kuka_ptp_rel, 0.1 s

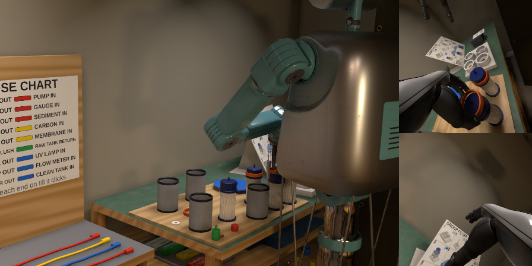R joints 2 29 10 117 39 -42 -5, 516 -330 337, 63 11 -77, 76 13 64, 96, tips 15 -12 123, 21 106 124, 4 106 125. L joints 44 11 -81 101 16 -71 49, 363 -80 163, 0 0 -100, -79 61 0, 56, tips 15 -10 124, 24 -81 126, 6 -81 126. Torso joints 487. Base. Camera -934 1183 658, 80 -56 -21, -57 -82 3

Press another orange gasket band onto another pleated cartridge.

R: PTP_REL {A1 0.07, A2 -0.07, A3 -0.07, A4 0.03, A5 -0.14, A6 -0.08, A7 0.04}
L: PTP_REL {A1 0.04, A2 -0.35, A3 -0.52, A4 -0.08, A5 -1.00, A6 -0.65, A7 0.00}
L: GRIP(41.5)
